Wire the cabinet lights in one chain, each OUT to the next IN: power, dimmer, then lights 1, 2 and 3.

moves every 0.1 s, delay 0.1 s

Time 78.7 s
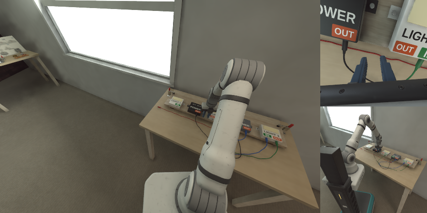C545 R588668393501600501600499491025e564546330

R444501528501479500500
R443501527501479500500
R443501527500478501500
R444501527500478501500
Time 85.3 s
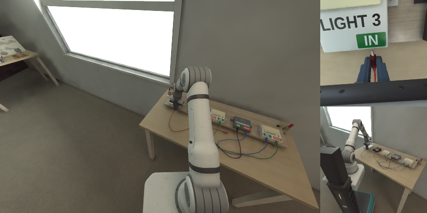C545 R535676418500600500589500454010e537559345

R503501505
R503501505
R503501505
R503501506
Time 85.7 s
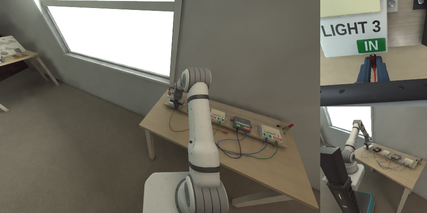C545 R536676420500600500589500454010e538561346

R504501507
R505501509
R505501510
R506501512
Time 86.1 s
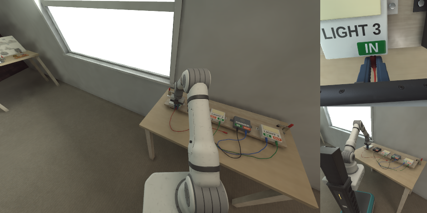C544 R537676421500600499589500454010e538562348

R500502501500500500500
R499502498501500500500
hold
hold
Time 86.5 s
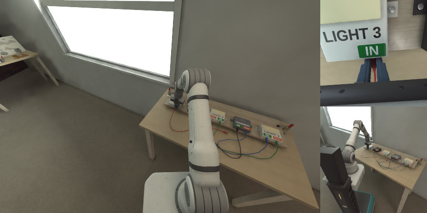C545 R537676421500600499589500454010e538562347

hold
hold
R499501499500500500500
R500501500501500500500
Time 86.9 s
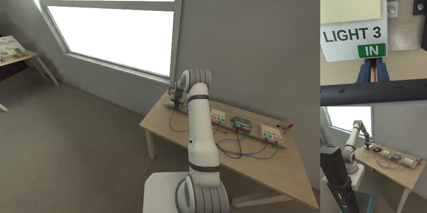C545 R537676421500600500589500454010e538562347

R501501502
R502501504
R503501506
R505501509
